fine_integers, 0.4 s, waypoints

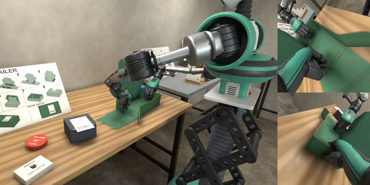R 474 -115 811, 1 7 -100, -2 100 7, 8, tips 17 55 122, 21 78 125, 4 78 125, -12 79 122, -27 80 109. L 498 161 813, 16 -1 -99, 15 99 2, 3, tips 14 -35 124, 24 -53 126, 5 -53 123, -10 -44 55, -22 -42 51. Base. Camera -142 920 1308, 54 -76 -36, -80 -60 6
47357,-11459,81094,-319,31246,1024,784,1654,5519,12191,2148,7780,12521,429,7827,12505,-1187,7852,12184,-2736,7955,10924,49840,16138,81337,2303,29736,95,312,1383,-3487,12402,2382,-5326,12576,511,-5272,12259,-984,-4382,5507,-2202,-4179,5069,0,0,0

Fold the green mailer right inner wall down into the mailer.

47505,-11621,80481,-179,31331,879,0,1554,6284,11853,2108,7244,12483,423,7507,12472,-1196,7646,12128,-2761,7885,10937,49841,16359,81177,2298,29843,103,4751,1609,-847,12333,2393,-7750,12566,626,-7902,12559,-983,-4075,6415,-2109,-3963,5577,-1,1,4
